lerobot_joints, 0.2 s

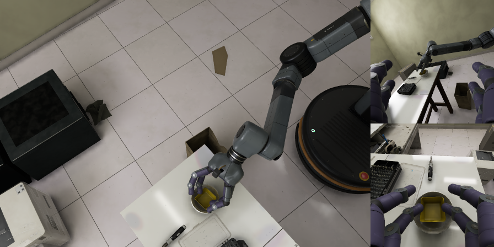R joints 53 21 -41 73 25 -61 117, 946 -188 86, 75 8 -66, 10 -99 0, 62, tips 22 -41 176, 22 40 176, -22 28 178, -22 -28 178. L joints 39 100 -55 116 10 51 137, 574 248 284, 36 -93 -7, -86 -31 -40, 151, tips 22 88 176, 22 -88 176, -22 -88 176, -22 88 176. Torso joints 448. Camera 1096 -24 1164, -23 -35 -91, -77 64 -5
{"right_j1.pos": 52.7, "right_j2.pos": 20.7, "right_j3.pos": -41.0, "right_j4.pos": 72.9, "right_j5.pos": 24.6, "right_j6.pos": -61.0, "right_j7.pos": 117.0, "right_grip.pos": 41, "right_thumb_x.pos": 22.1, "right_thumb_y.pos": -40.6, "right_thumb_z.pos": 175.8, "right_index_x.pos": 22.1, "right_index_y.pos": 40.4, "right_index_z.pos": 175.9, "right_middle_x.pos": -22.1, "right_middle_y.pos": 28.3, "right_middle_z.pos": 178.4, "right_ring_x.pos": -22.1, "right_ring_y.pos": -28.3, "right_ring_z.pos": 178.5, "left_j1.pos": 38.9, "left_j2.pos": 100.1, "left_j3.pos": -55.1, "left_j4.pos": 115.7, "left_j5.pos": 9.5, "left_j6.pos": 51.3, "left_j7.pos": 136.9, "left_grip.pos": 100, "left_thumb_x.pos": 22.1, "left_thumb_y.pos": 87.6, "left_thumb_z.pos": 175.9, "left_index_x.pos": 22.1, "left_index_y.pos": -87.7, "left_index_z.pos": 175.8, "left_middle_x.pos": -22.1, "left_middle_y.pos": -87.7, "left_middle_z.pos": 175.8, "left_ring_x.pos": -22.1, "left_ring_y.pos": 87.7, "left_ring_z.pos": 175.8, "t1.pos": 448.1}

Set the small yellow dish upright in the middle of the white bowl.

{"right_j1.pos": 52.7, "right_j2.pos": 21.3, "right_j3.pos": -42.2, "right_j4.pos": 72.6, "right_j5.pos": 24.9, "right_j6.pos": -60.0, "right_j7.pos": 117.8, "right_grip.pos": 41, "right_thumb_x.pos": 22.1, "right_thumb_y.pos": -40.5, "right_thumb_z.pos": 175.6, "right_index_x.pos": 22.1, "right_index_y.pos": 40.2, "right_index_z.pos": 175.5, "right_middle_x.pos": -22.1, "right_middle_y.pos": 19.4, "right_middle_z.pos": 176.3, "right_ring_x.pos": -22.1, "right_ring_y.pos": -20.4, "right_ring_z.pos": 176.3, "left_j1.pos": 39.0, "left_j2.pos": 100.1, "left_j3.pos": -55.0, "left_j4.pos": 115.7, "left_j5.pos": 9.5, "left_j6.pos": 51.3, "left_j7.pos": 137.0, "left_grip.pos": 100, "left_thumb_x.pos": 22.1, "left_thumb_y.pos": 87.6, "left_thumb_z.pos": 175.9, "left_index_x.pos": 22.1, "left_index_y.pos": -87.7, "left_index_z.pos": 175.8, "left_middle_x.pos": -22.1, "left_middle_y.pos": -87.7, "left_middle_z.pos": 175.8, "left_ring_x.pos": -22.1, "left_ring_y.pos": 87.7, "left_ring_z.pos": 175.8, "t1.pos": 447.3}
